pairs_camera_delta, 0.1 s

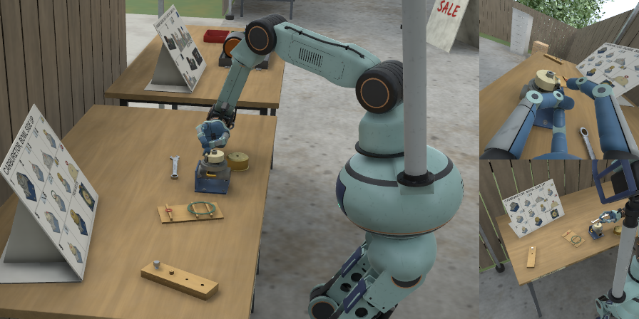R -86 -35 2030, -10 38 -92, -99 9 14, 15, tips 0 16 123, 20 11 146, -7 4 147. Base. Camera 852, 4 -92 -38

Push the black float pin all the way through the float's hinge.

position x=-1 y=+3 z=-5 rotation rx=+0.1 ry=+0.1 rz=+0.0 grip=-1 thumb thumb_x=+0 thumb_y=-1 thumb_z=+2 index index_x=+0 index_y=+0 index_z=+0 middle middle_x=+0 middle_y=+0 middle_z=+0 | base forward=+0 left=+0 turn_left=+0.0
